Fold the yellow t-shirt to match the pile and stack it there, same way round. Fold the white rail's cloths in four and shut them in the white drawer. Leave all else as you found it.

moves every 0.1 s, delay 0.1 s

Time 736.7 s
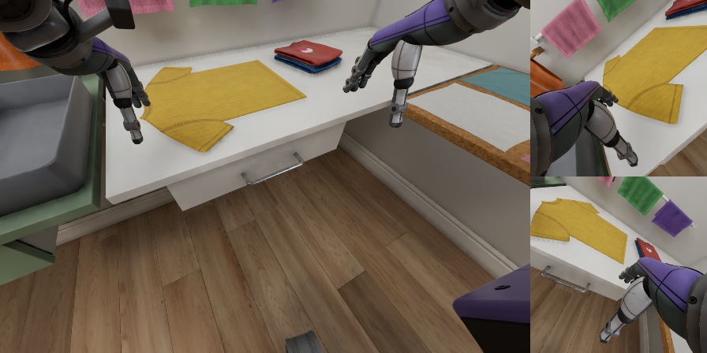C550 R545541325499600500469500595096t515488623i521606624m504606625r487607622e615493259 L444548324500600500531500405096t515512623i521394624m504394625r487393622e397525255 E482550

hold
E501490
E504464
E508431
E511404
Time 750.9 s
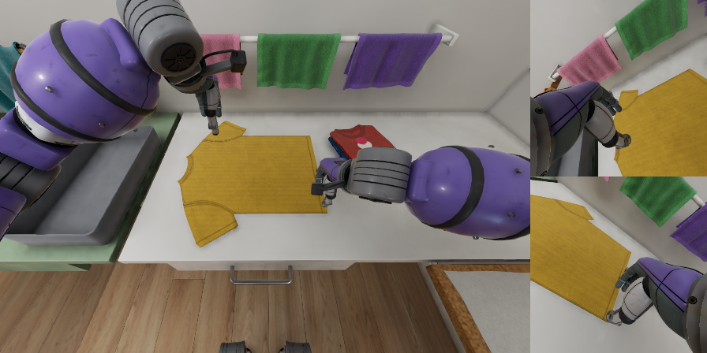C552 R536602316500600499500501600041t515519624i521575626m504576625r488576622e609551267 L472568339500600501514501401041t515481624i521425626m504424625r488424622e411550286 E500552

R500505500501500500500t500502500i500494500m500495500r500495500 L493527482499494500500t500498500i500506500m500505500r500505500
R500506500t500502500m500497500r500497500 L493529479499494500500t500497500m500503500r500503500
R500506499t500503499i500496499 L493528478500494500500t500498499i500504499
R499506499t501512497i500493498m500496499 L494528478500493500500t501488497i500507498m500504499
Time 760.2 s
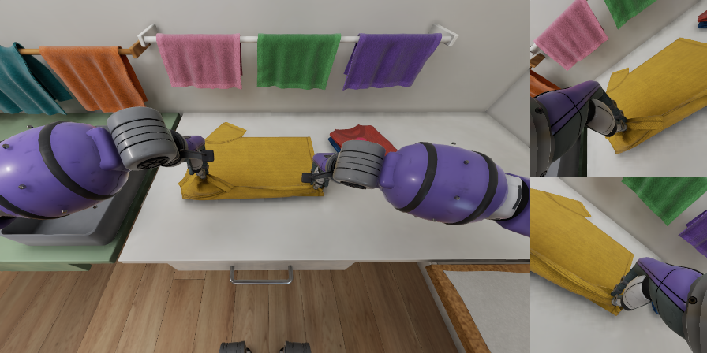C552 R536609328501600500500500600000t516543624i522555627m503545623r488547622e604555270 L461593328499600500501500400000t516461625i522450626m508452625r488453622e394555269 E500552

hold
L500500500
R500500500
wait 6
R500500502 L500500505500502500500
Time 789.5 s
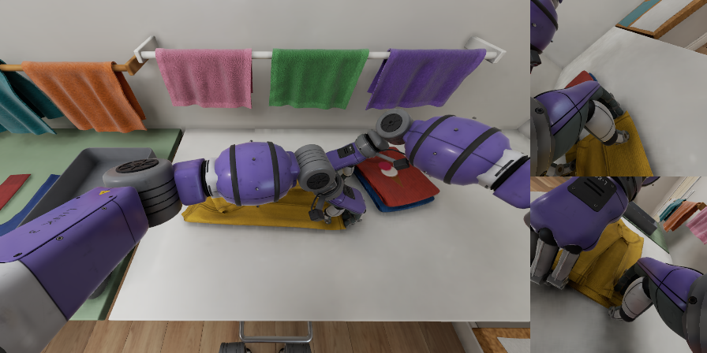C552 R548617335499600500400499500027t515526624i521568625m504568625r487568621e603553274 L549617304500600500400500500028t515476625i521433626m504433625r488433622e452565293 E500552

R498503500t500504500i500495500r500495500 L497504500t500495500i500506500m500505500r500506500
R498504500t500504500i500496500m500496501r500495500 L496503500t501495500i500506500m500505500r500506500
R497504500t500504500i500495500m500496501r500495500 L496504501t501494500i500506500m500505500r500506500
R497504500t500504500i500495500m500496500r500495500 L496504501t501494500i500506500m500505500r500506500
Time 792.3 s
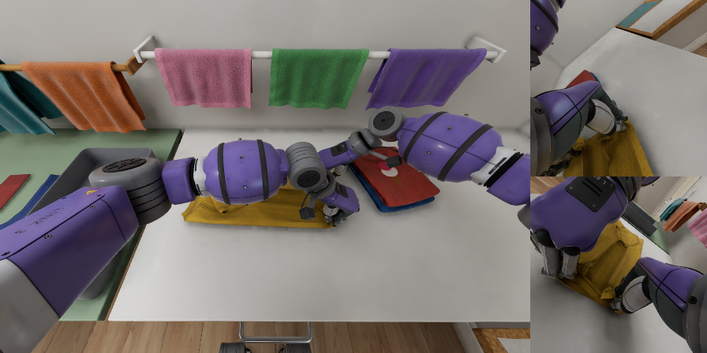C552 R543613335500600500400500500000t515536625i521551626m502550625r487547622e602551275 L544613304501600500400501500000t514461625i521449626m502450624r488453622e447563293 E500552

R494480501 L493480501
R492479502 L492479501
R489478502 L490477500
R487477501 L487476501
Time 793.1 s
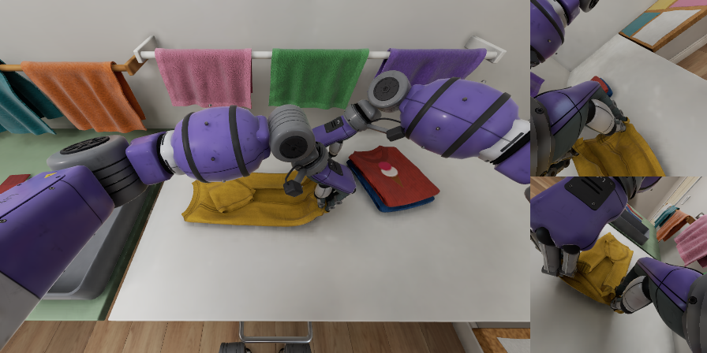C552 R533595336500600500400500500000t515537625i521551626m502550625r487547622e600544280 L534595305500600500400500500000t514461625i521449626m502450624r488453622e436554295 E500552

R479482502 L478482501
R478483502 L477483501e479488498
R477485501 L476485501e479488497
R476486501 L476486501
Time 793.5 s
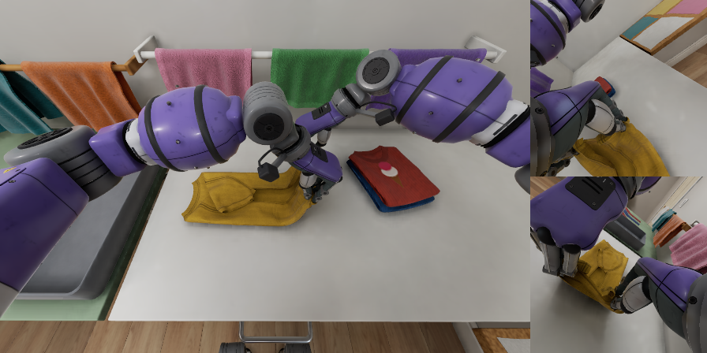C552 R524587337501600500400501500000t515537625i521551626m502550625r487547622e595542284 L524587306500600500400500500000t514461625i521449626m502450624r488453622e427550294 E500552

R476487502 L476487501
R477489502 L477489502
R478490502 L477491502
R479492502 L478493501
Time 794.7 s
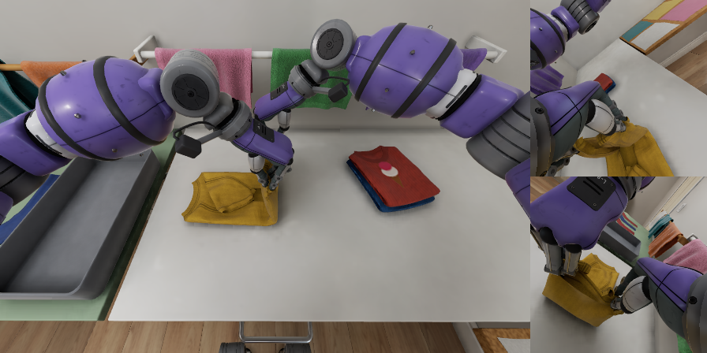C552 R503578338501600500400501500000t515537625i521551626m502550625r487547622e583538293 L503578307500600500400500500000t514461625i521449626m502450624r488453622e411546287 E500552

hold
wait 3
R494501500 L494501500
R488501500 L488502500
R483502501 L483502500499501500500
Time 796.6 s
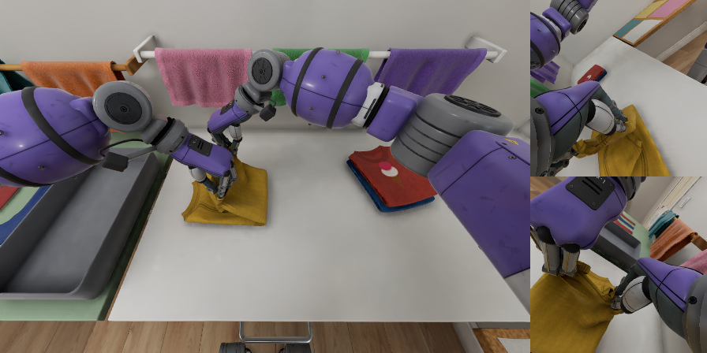C552 R473590340500600499400500504000t515537625i521551626m502550625r487547622e557543299 L472590309500600500400500504000t514461625i521449626m502450624r488453622e390547267 E500552

R480520501 L480519501
R482520501500501500500 L482520501500501500500
R484520501 L483521501
R486519501 L485520501
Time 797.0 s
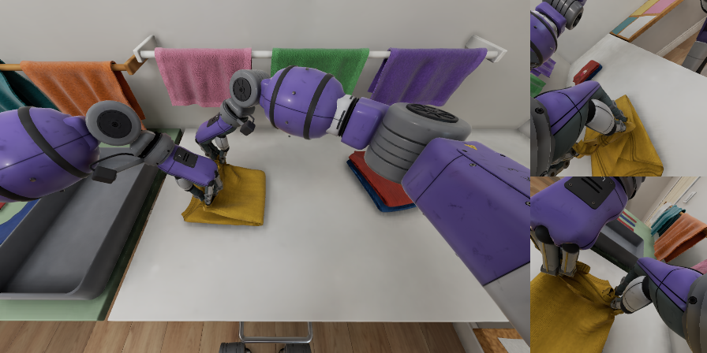C552 R465598340500600499400500505000t515537625i521551626m502550625r487547622e549547299 L464598309500600500400500505000t514461625i521449626m502450624r488453622e387548262 E500552

R489519501 L488518501
R491518501 L490517500
R492517501 L492517500
R493515501 L493516500
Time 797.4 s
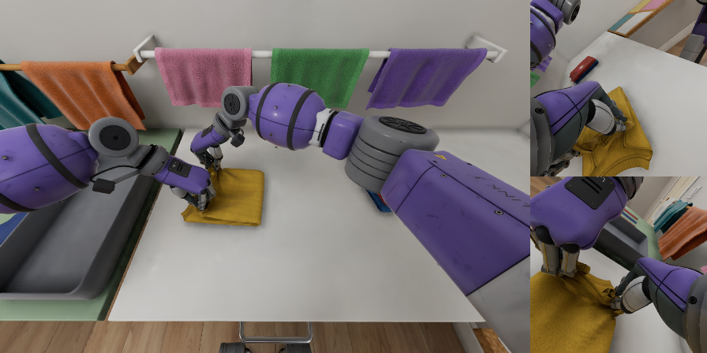C552 R460606340500600500400500505000t515537625i521551626m502550625r487547622e542551298 L459606309500600499400500505000t514461625i521449626m502450624r488453622e386550260 E500552

R494513500 L494513500
L496508500
R499503500
hold
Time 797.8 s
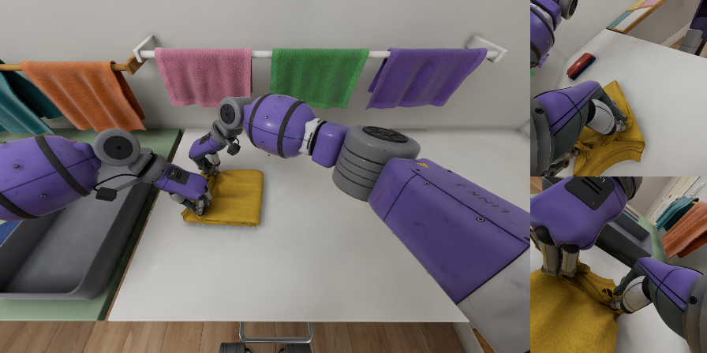C552 R458611341500600500400500505000t515537625i521551626m502550625r487547622e540553297 L457610310500600500400500505000t514461625i521449626m502450624r488453622e386551259 E500552

hold
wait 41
R498500501 L498500501
R497500501t504535483i498481491m503494496r500504501 L497500501t505466482i498520490m503506496r500496500e499496500
R496500500t501512494i499499498m502506499r500511501 L495501501t503489494i499501498m502494499r499487501
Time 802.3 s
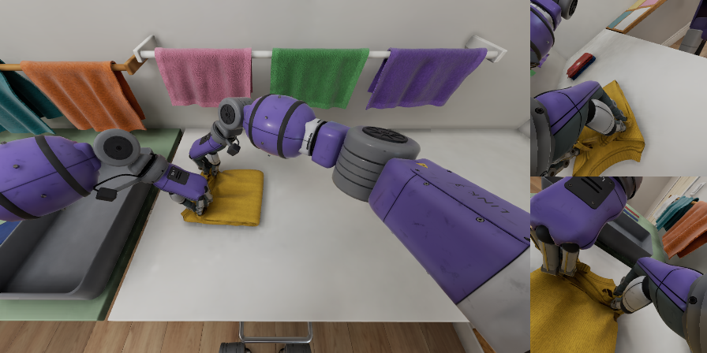C552 R458611341500600500400500505000t515537625i521551626m502550625r487547622e539553297 L457610310500600500400500505000t514461625i521449626m502450625r488453622e386551259 E500552

R495501500t500489499i500517499m501516500r499521500 L494501501t501512499i500484500m501484500r499478500
R494501500t500481500i500519500m501518500r500521499 L493501500t501520500i500479499m501483500r500479499
R494500500t500478501i500521499m501517501 L493500500t501523501i500479499m501481501
R496500501t500489500i500510499r501507500 L495500501t500512500i500490499m501490501r501493500
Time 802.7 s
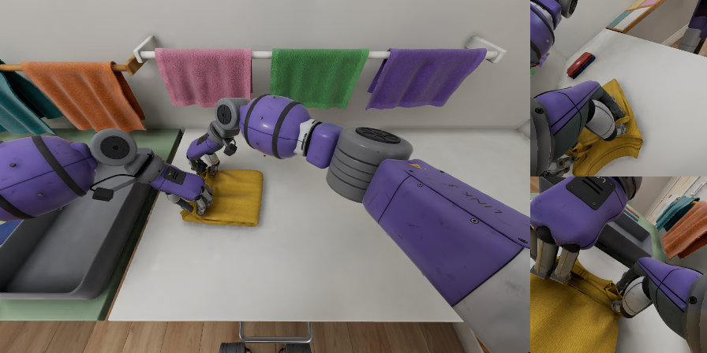C552 R456611341500600500400500505033t515523624i521571626m504570625r487571622e537553296 L454611310500600500400500505033t515477624i521428625m504430625r487429621e385550258 E500552

R495500501t500497500i500502499m500504500 L496501501t500503500i500498500m500496501
R492500500500501500500t500501500i500499500 L493501501t500499500
R489500500500502500500r500501500 L489500501
R486500500501502500500 L485499501t500499500i500501500
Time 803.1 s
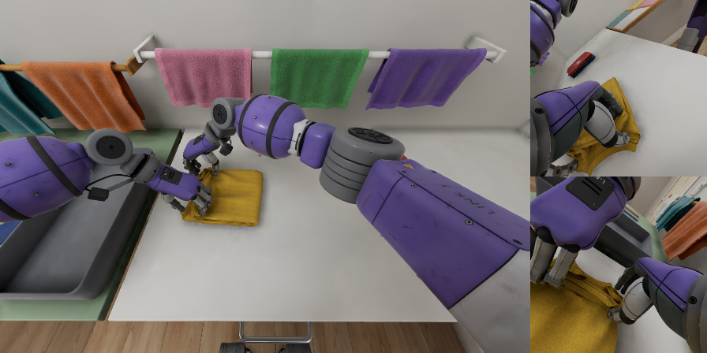C552 R452611341500600500400500506039t515520624i521574625m504574625r488573622e533553296 L451611310500600500400500505039t515481624i521426625m504426626r488426622e385549257 E500552

R485499501501502500500 L484499501
R485497500500503500500 L484498501
R486493500500505500500 L485495501
R489487499500507500500e499489503 L486488501
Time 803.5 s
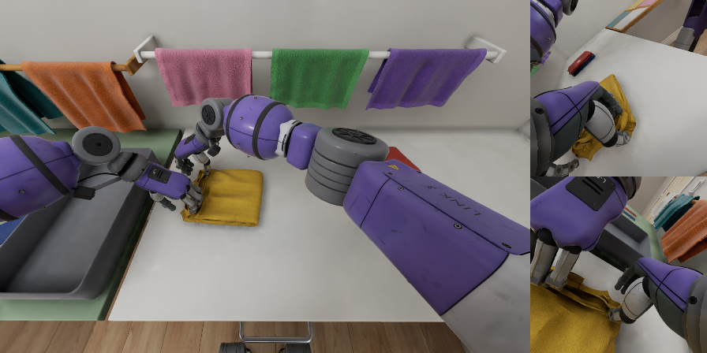C552 R447610341500600500401500510039t515520624i521574625m504574625r488574622e527551295 L445610311500600500400500505039t515480624i521427625m504426626r488426622e383548254 E500552

R493481498500507500500 L489483500500499500500
R498480498500507500500 L494481499
R501481498500506500500 L498481499
R505483499500505500500 L501482500
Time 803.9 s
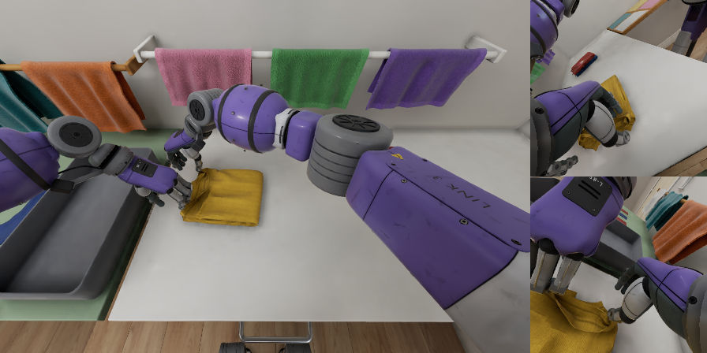C552 R445602340500600500402500521039t515520624i521574625m504574625r488574622e530546297 L441602311500600500400500504039t515480624i521427625m504426626r488426622e381544252 E500552

R507485499500505500500 L502484500
R508487498500504500500 L503486499
R509489498500504500500 L503488499
R513490497500504500500 L505492500
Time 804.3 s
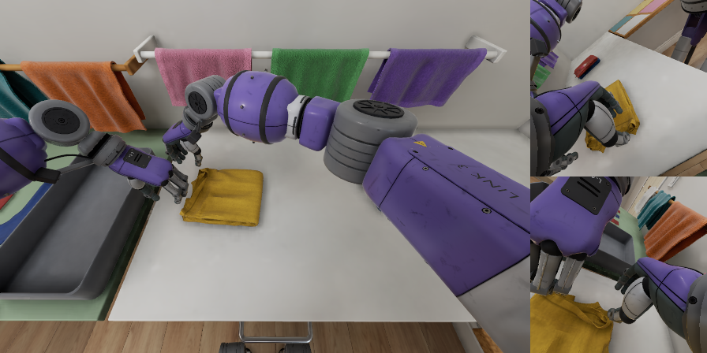C552 R447597340500600500404500527039t515520624i521574625m504574625r488574622e537543299 L442597311500600500400500504038t515480624i521427625m504426626r488426622e381543252 E500552

R519490497500505500500 L507495501
R523490496500505500500e528491504 L508496501
R525489495499506500500e532489502 L509496501
R527488495499507500500 L509496501
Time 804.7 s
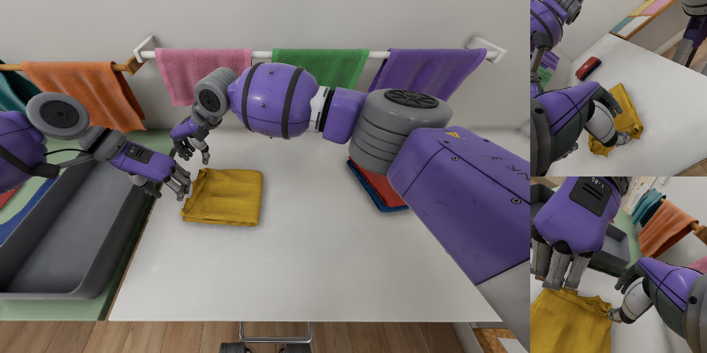C552 R456592338500600501406500534039t515520624i521574625m504574625r488574622e548539301 L444594311500600500400500504038t515480624i521427625m504426626r488426622e382543254 E500552

R529488494500508500500 L510496502
R531487493500508500500 L511496502
R533488492499508500500 L512496502e503498507
R535488492500509500500 L512496502
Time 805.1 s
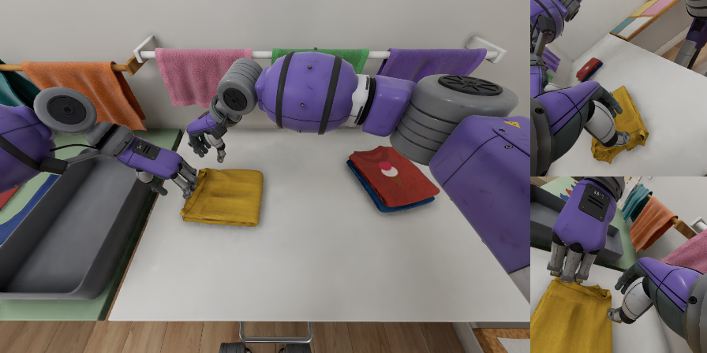C552 R470587335500600500411500546039t515520624i521574625m504574625r488574622e563536300 L450593312500600500400500504038t515480624i521427625m504426626r488426622e383543257 E500552

R538487491500509500500 L513495502
R539489490499509499500e536490490 L513497502
R542489490499509499500e538489487 L513496503
R543490489500509500500e540492483 L514497503
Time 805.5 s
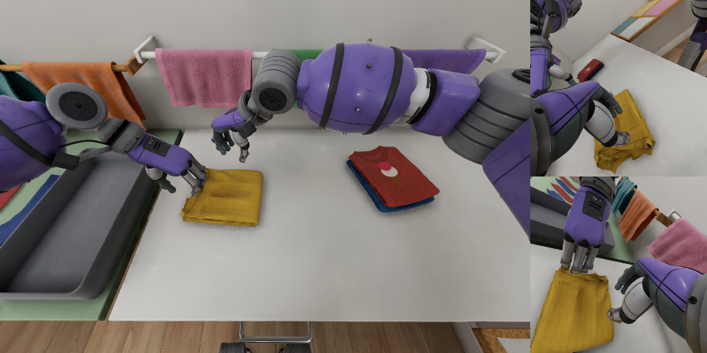C552 R487582331500600500419500558039t515520624i521574625m504574625r488574622e579532295 L455591313500600500400500504038t515480624i521427625m504426626r488426622e385544260 E500552

R544491487500508500500e539494480 L515498503
R545492486499508500500e538494477 L516500503
R546491485499508499500 L515500503
R548492483500509499500 L516500503
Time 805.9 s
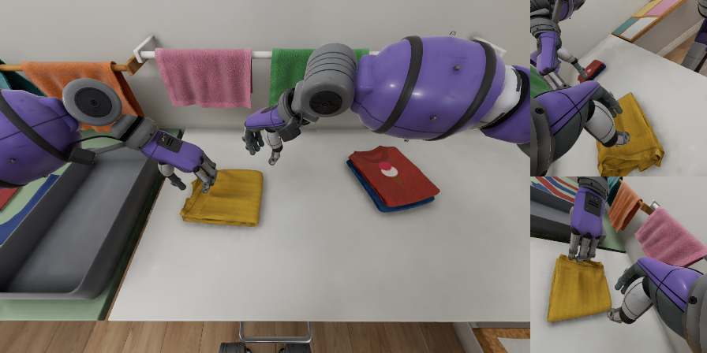C552 R506578325500600500426500568039t515520624i521574625m504574625r488574622e597530285 L462591314500600499400500504038t515480624i521427625m504426626r488426622e388545265 E500552

R548493483500509500500 L516501504
R548494482499509500500 L517502504
R548493482499508499500 L517503504
R549494482499508499500 L517504504
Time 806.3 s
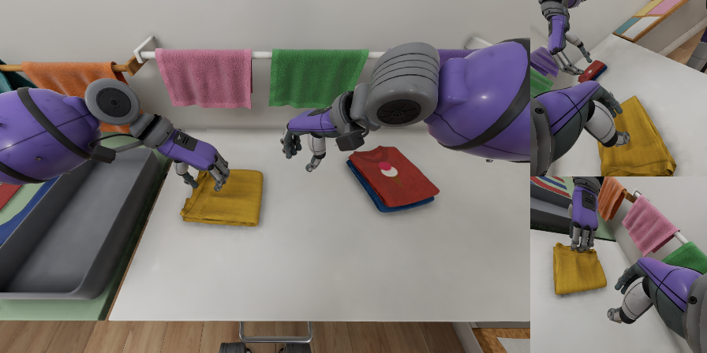C552 R527575317500600501436499577039t515520624i521574625m504574625r488574622e612529268 L469591315500600499400500504038t515480624i521427625m504426626r488426622e392547270 E500552

R548495482500509500500 L516504505
R549495482502509501500 L516504505
R550495482504509501500 L516505505501501500500
R549495482505508502500 L516505504
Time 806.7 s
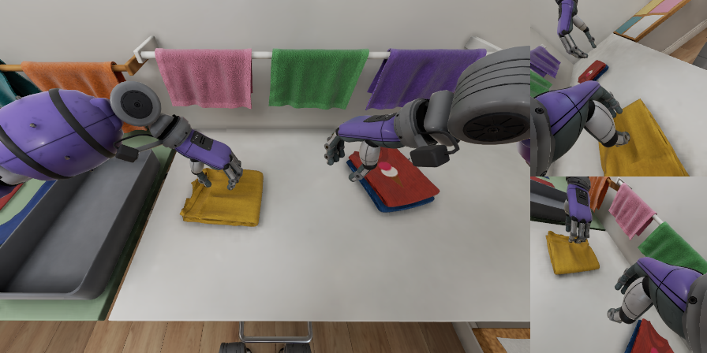C552 R548573310498600504447496585039t515520624i521574625m504574625r488574622e624528244 L476593318500600500400500505038t515480624i521427625m504426626r488426622e396550274 E500552

R547496482506508502500 L515505504
R546496482506508502500e506497433 L514505504
R544497483505508502500e499500436 L513505504e510501509
R544497484506508502500 L513506505e510500509
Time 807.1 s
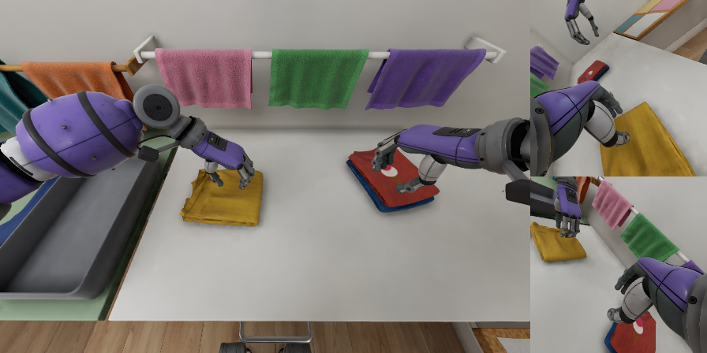C552 R565571304496599512456488589039t515520624i521574625m504574625r488574622e626527216 L481595319500600500400500505038t515480624i521427625m504426626r488426622e401551278 E500552

R542497484505507502500 L512505505500501500500
R541498484505507502500 L511507503
R539497485505507502500 L510506504
R537498486504507502500e485502463 L510507504
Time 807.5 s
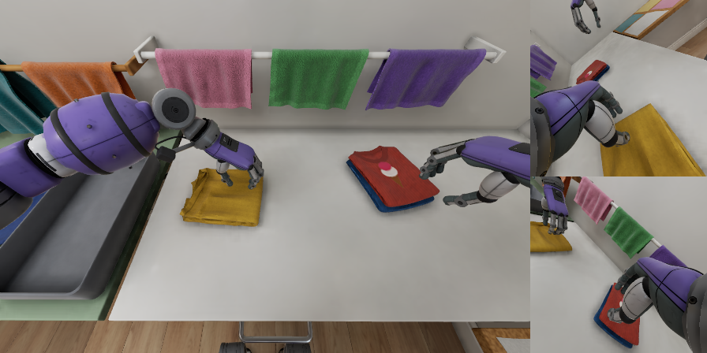C552 R583570297494598521466478592039t515520624i521574625m504574625r488574622e621526193 L486598321500600500400500506038t515480624i521427625m504426626r488426622e405553281 E500552

R535498487504506502500e485505468 L509507504
R533498488504506502500e486505473 L509507503
R531499488504506501500e486505475 L508507503
R529499488504505501500e487506479 L507507503501501500500
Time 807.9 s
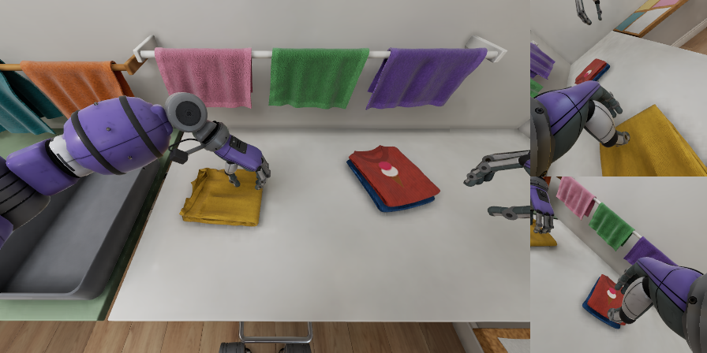C552 R597569292494596528476472593039t515520624i521574625m504574625r488574622e614528181 L490600323500600500400500506038t515480624i521427625m504426626r488426622e408554283 E500552

R527500489503505501500e489508484 L506508503
R524499491503504501500 L506504504
R520501492503504501500 L505506502
R512500495 L503503501
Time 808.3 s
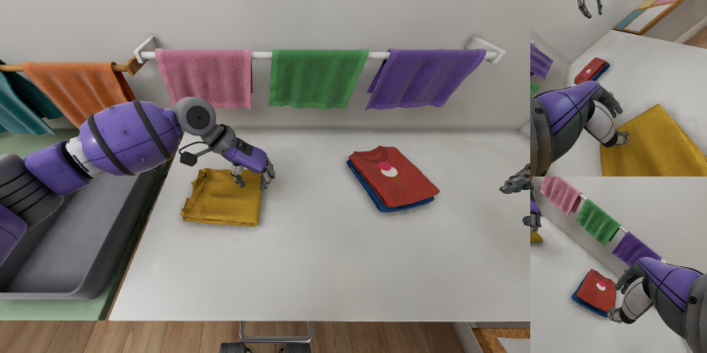C552 R609569287494594534483466592039t515520624i521574625m504574625r488574622e610532175 L493604324500600500400500507038t515480624i521427625m504426626r488426622e411555284 E500552

R505499498
hold
hold
L500504500
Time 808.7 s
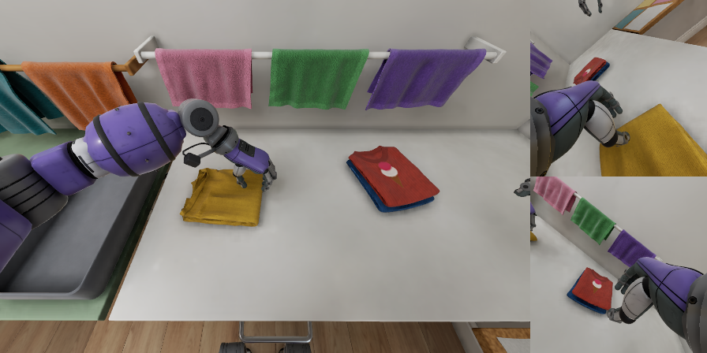C552 R611568287494594534484465592039t515520624i521574625m504574625r488574622e610532175 L493604324500600500400500507038t515480624i521427625m504426626r488426622e411556284 E500552

L500509499
L500512499
L500513500499500500500
L501515500
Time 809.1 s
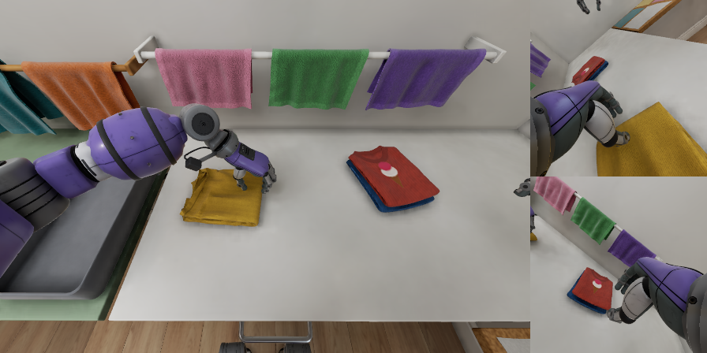C552 R610568287494594534484465592039t515520624i521574625m504574625r488574622e610532175 L493608324500600500400500507038t515480624i521427625m504426626r488426622e412558284 E500552

L501515499
L500513499
L500509499
L500506499
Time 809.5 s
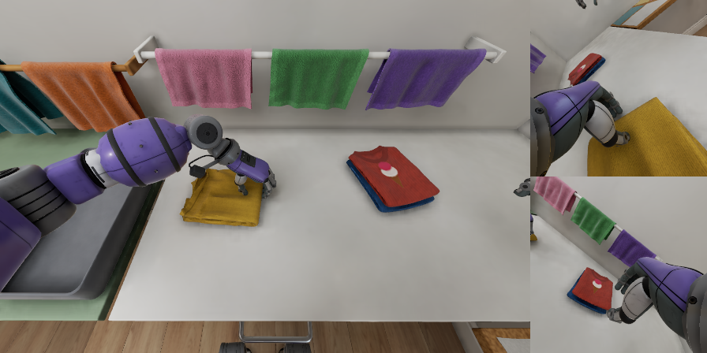C552 R610568287494594534484465592039t515520624i521574625m504574625r488574622e610532175 L493614323500600499400500507038t515480624i521427625m504426626r488426622e413560283 E500552

hold
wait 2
L500500500
L500502500
L500503500
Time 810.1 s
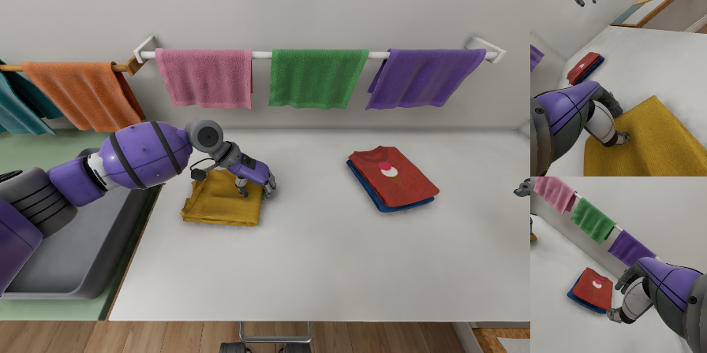C552 R610568287494594534484465592039t515520624i521574625m504574625r488574622e610532175 L493615323500600499400500507038t515480624i521427625m504426626r488426622e413561283 E500552

L500504500
L500503500
L500503500
L500503500
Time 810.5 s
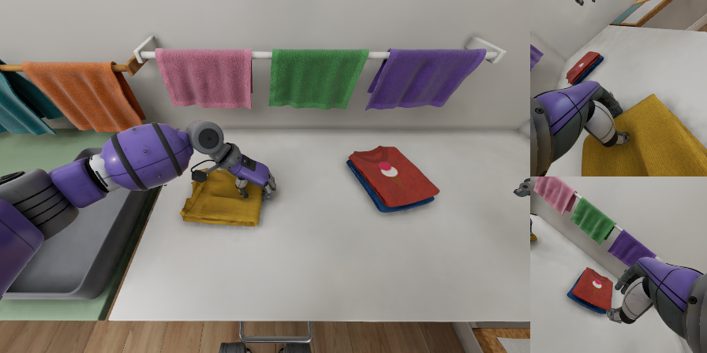C552 R610568287494594534484465592039t515520624i521574625m504574625r488574622e610532175 L493616323500600500400500507038t515480624i521427625m504426626r488426622e413561282 E500552

L500503500
hold
L500502500
L500503500
hold
Lt500499501
hold
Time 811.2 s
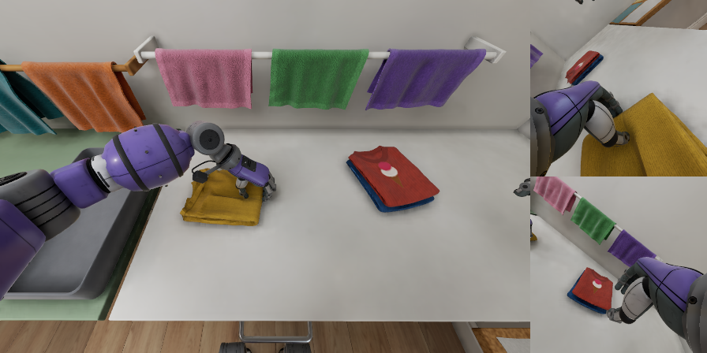C552 R610568287494594534484465592039t515520624i521574625m504574625r488574622e610532175 L494616324499600500400499507038t515479625i521427625m504426626r488426622e413561283 E500552

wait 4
L499503500t500493499i500504500m500506499r500506500
L498503500
L497503500i500504500m500505500r500506500
L497503500i500504500m500504500r500506500
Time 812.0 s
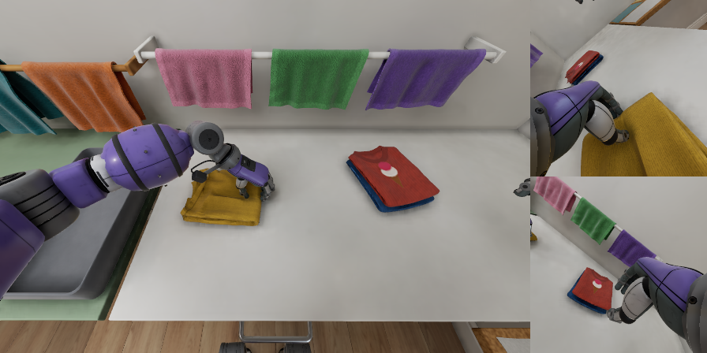C552 R610568287494594534484465592039t515520624i521574625m504574625r488574622e610532175 L493616324499600500400499507029t515475624i521431625m504432625r488432622e413561282 E500552

L497503499t500496500i500504500m500504500r500506500
L496503499i500504500m500505500r500506499
L496503500t500496500i500505500m500504500r500506499
L496503500t500496500i500505500m500505500r500506500
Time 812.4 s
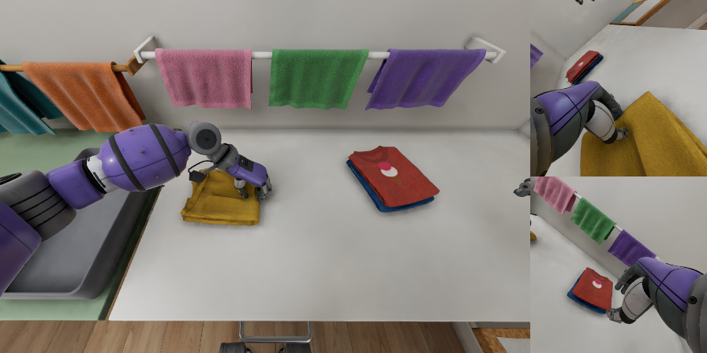C552 R610568287494594534484465592039t515520624i521574625m504574625r488574622e610532175 L492616324500600500400500507020t515471624i521435625m504437625r488439621e412561282 E500552

L496503500t500496500i500505500m500504500
L496503500t500497500i500505500m500505500r500505500
L496504500t500497500i500505500m500505500r500506500
L496504500t500497501i500506500m500505500r500506500
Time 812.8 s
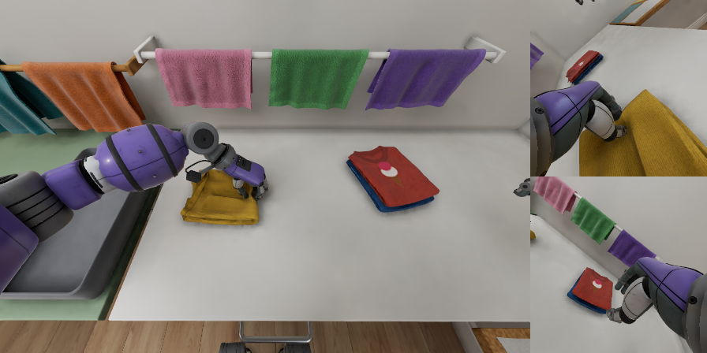C552 R610568287494594534484465592039t515520624i521574625m504574625r488574622e610532175 L490616324500600500400500507009t515466624i521441626m504443626r487446622e411561281 E500552

L497503500t500497501i500506500m500505500r500506499
Lt500496500i500507499m500506499r500506499
L498504500t500494500i500508499m500506500
Lt500493500i500508499m500506500
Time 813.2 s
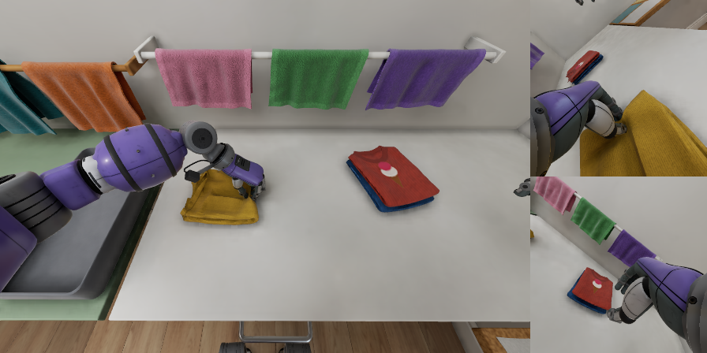C552 R610568287494594534484465592039t515520624i521574625m504574625r488574622e610532175 L490616324500600500400500507003t515465625i521445626m504448626r487452622e411561281 E500552

Lt500498499i500508498m500506499
Lt501481494i499513496m501507497
L498504500t504466485i498520491m501511494
Lt506455477i496526487m502514492
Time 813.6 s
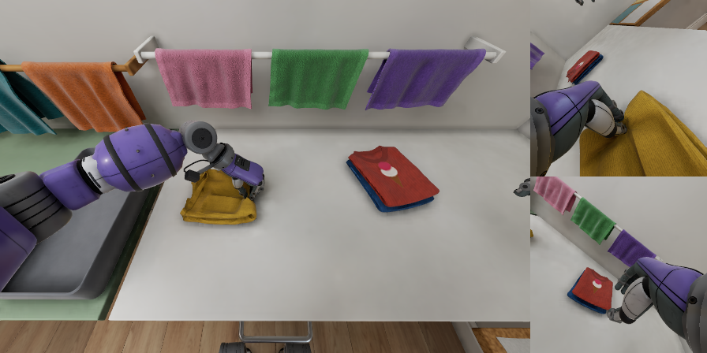C552 R610568287494594534484465592039t515520624i521574625m504574625r488574622e610532175 L490616324500600500400500507001t515464625i521448626m504450626r487453621e411561281 E500552

hold
hold
hold
Lt505457477
hold
Li496527486
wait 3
